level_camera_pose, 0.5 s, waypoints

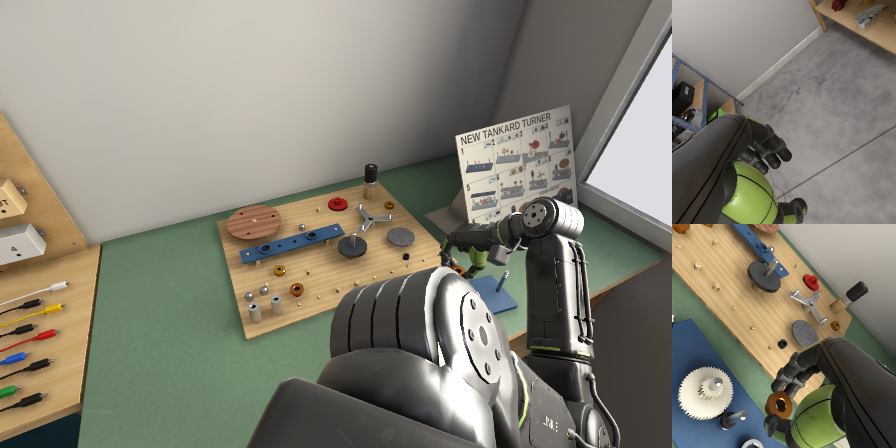R 255 517 467, 0 100 2, -63 -1 78, 22, tips 15 27 124, 24 63 125, 6 65 125, -10 43 56, -22 42 51. L -374 309 -515, -1 100 0, 91 1 42, 41, tips 15 -19 124, 21 -75 125, 4 -75 125, -13 -75 121, -28 -76 109. Base. Head -70 40. Camera 594, 0 64 77, 100 0 0
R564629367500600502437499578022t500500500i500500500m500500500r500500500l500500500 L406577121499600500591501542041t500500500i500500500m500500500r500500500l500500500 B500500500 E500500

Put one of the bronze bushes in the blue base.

R573634359500600501442499581007t500516495i499493498m500491497 L406577121499600500591501542040
